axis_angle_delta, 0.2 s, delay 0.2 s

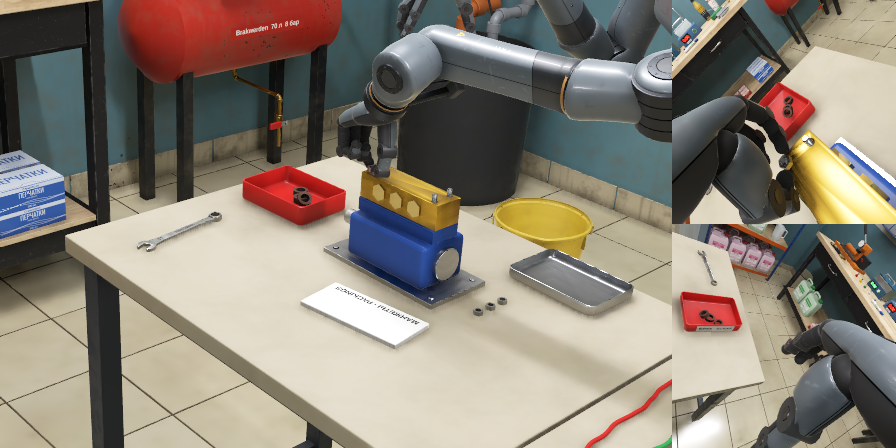R 479 -174 263, 0 0 -100, 100 0 0, 96, tips 17 -13 122, 29 106 123, 6 107 125, -18 107 121. L 592 189 143, -2 1 -100, -52 86 2, 8, tips 17 -29 108, 25 -64 109, 6 -44 75, -13 -40 66. Base. Camera 634 1745 787, 0 -90 -43, -100 -3 5

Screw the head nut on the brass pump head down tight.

right position: 0.0 -0.1 0.0
left position: -0.1 0.1 0.1; rotation: 0.00 -0.02 1.00 45.3; gripper: 0.1; thumb: 0.0 -0.5 0.0; index: -0.1 0.5 0.0; middle: 0.0 0.0 0.0; ring: 0.0 0.0 0.0
base: 0.0 0.0 0.0
